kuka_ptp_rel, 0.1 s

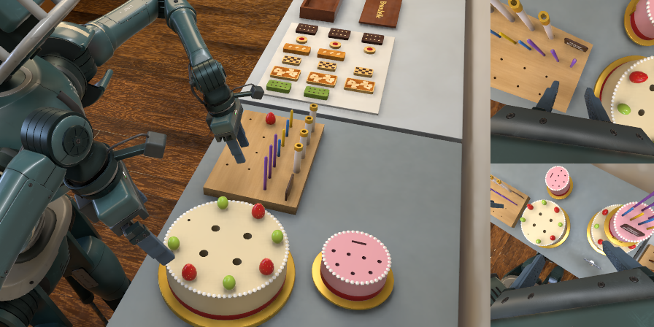R joints 124 72 -76 129 -64 96 -147, 327 -236 1250, 36 21 -91, 51 -86 0, 110. L joints 104 65 -112 130 -110 70 -113, 412 240 1001, 34 -2 -94, -5 -100 0, 50. Torso joints 451. Base. Camera 504 -745 1822, -6 75 -66, 100 9 0

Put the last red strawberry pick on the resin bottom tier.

R: PTP_REL {A1 -0.28, A2 0.29, A3 -0.16, A4 0.37, A5 -0.28, A6 -0.32, A7 -0.07}
L: PTP_REL {A1 -0.38, A2 3.43, A3 -0.42, A4 -1.31, A5 -0.49, A6 -0.93, A7 -2.75}
SET_torso({t1 2.6})
